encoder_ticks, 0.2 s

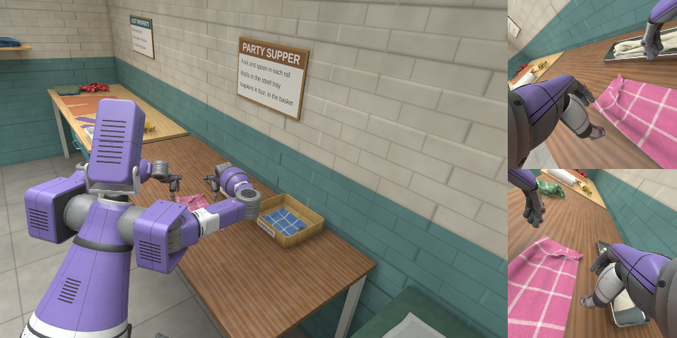R joints 120 40 -91 83 81 -48 17, 654 -118 91, 1 7 -100, 87 49 5, 55, tips 15 11 124, 21 82 125, 4 82 125, -12 82 122. L joints 113 31 -83 106 43 -89 88, 584 61 93, 7 -5 -100, -97 -24 -5, 56, tips 15 -11 124, 21 -82 125, 4 -82 125, -12 -83 122. Torso joints 341. Base. Camera -584 -596 937, 86 20 -46, 26 -96 7
3412,2505,1018,2993,2965,1497,2246,55,15,11,124,21,82,125,4,82,125,-12,82,122,3333,2399,1107,3252,2536,1030,3047,56,15,-11,124,21,-82,125,4,-82,125,-12,-83,122,341,0,0,2048

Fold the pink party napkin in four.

3392,2510,1029,3002,3011,1503,2167,55,15,11,124,21,82,125,4,82,125,-12,83,122,3312,2343,1105,3260,2514,952,3151,56,15,-11,124,21,-82,125,4,-82,125,-12,-83,122,341,0,0,2048
